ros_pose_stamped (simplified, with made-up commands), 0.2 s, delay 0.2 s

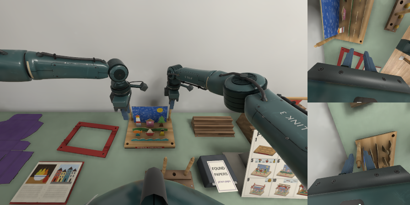R 620 -101 161, 0 -1 -100, -100 -1 0, 30. L 470 120 243, 0 0 -100, -100 1 0, 30. Base. Head 0 41. Camera 114 0 625, 75 0 -66, 0 -100 0
right_pose: {position: {x: 0.6204, y: -0.1011, z: 0.1610}, orientation: {x: 0.710, y: -0.704, z: 0.002, w: 0.001}}
right_gripper: {position: 0.0300}
left_pose: {position: {x: 0.4699, y: 0.1203, z: 0.2432}, orientation: {x: -0.705, y: 0.710, z: 0.000, w: 0.000}}
left_gripper: {position: 0.0300}
base: {forward: 0.0000, left: 0.0000, turn_left: 0.000}
head: {pan: 0.001, tilt: 0.722}

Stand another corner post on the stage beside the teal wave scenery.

right_pose: {position: {x: 0.6031, y: -0.1037, z: 0.2364}, orientation: {x: 0.710, y: -0.704, z: 0.001, w: 0.001}}
left_pose: {position: {x: 0.4698, y: 0.1202, z: 0.2433}, orientation: {x: -0.705, y: 0.710, z: 0.000, w: 0.000}}
base: {forward: 0.0000, left: -0.0002, turn_left: 0.000}
